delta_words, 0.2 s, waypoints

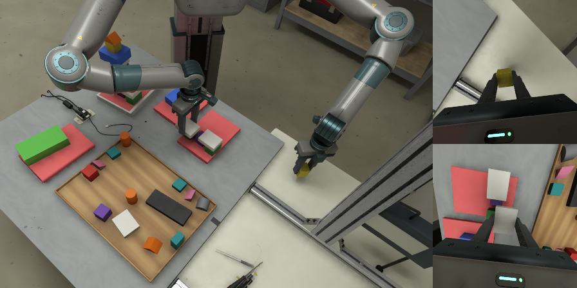R -8 905 692, -1 100 0, -61 0 -79, 57. L 427 949 558, 1 100 0, 99 0 16, 38. Base. Camera 1015, 9 82 56, 99 -11 0

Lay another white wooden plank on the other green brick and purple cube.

R right 27 down 5 away 22 cw 1 tipright 1 close 10 L right 0 tipaway 0 close 38 B500500500
